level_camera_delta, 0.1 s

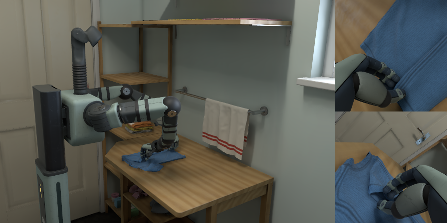R -117 694 1656, -24 94 26, -62 -35 70, 13, tips 12 26 105, 18 52 105, 4 52 105, -11 52 102. L 19 698 1838, -24 92 32, -55 -40 73, 14, tips 13 -26 105, 17 -52 106, 3 -53 105, -11 -53 102. Base. Camera 726, 0 25 97, 100 -1 0

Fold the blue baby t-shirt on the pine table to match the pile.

R503499495495502496503t500499500i500501500m500501500r500501500 L503500497496500497503t500501500i500499500m500499500r500499500 B500500500
